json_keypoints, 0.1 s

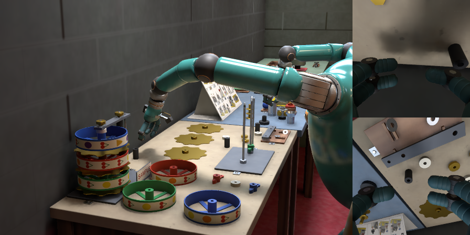R 492 -250 143, 26 0 -96, 0 100 0, 40, tips 0 -29 129, 12 28 131, -12 28 131. L 731 301 66, 36 3 -93, -30 95 -8, 33, tips 0 26 130, 12 -24 131, -12 -24 131. Base. Camera -578 1533 597, 66 -71 -24, -74 -68 -1
{"right": {"points": [460.5, -250.5, 258.9, 492.1, -280.0, 143.0, 492.0, -219.8, 143.3], "thumb": [0.0, -29.3, 128.9], "index": [11.5, 28.0, 130.7], "middle": [-11.5, 28.0, 130.7]}, "left": {"points": [687.8, 296.7, 177.6, 722.6, 326.3, 63.4, 738.6, 275.5, 67.7], "thumb": [0.0, 26.1, 129.8], "index": [11.5, -24.5, 130.7], "middle": [-11.5, -24.4, 131.0]}, "base": [0.0, 0.0, 0.000]}

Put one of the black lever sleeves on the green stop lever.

{"right": {"points": [460.5, -250.4, 258.9, 492.1, -279.9, 143.1, 492.0, -219.8, 143.3], "thumb": [0.0, -28.7, 129.2], "index": [11.5, 28.4, 130.3], "middle": [-11.5, 28.4, 130.3]}, "left": {"points": [683.5, 311.3, 177.6, 718.2, 341.0, 63.4, 734.3, 289.8, 67.7], "thumb": [0.0, 26.8, 129.8], "index": [11.5, -25.4, 130.5], "middle": [-11.5, -24.5, 130.9]}}
